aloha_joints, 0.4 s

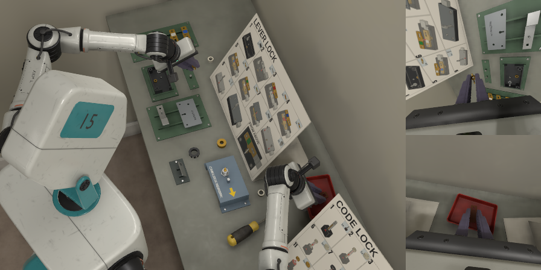R joints 58 28 -64 78 -151 78 67, 664 -239 21, 53 -22 -82, -38 -93 0, 19. L joints 96 50 -104 89 -112 60 -65, 646 317 128, 53 7 -84, -79 41 -47, 12. Torso joints 389. Base. Camera -56 -583 1546, 33 41 -85, 76 -65 -1
[1.677, 0.877, -1.809, 1.559, -1.963, 1.045, -1.143, 0.10, 1.012, 0.494, -1.122, 1.356, -2.640, 1.355, 1.176, 0.15, 0.389, 0.000, 0.000, 0.000]

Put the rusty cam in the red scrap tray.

[1.677, 0.877, -1.809, 1.559, -1.964, 1.045, -1.142, 0.00, 1.011, 0.494, -1.121, 1.355, -2.640, 1.353, 1.175, 0.23, 0.389, 0.000, 0.000, 0.000]
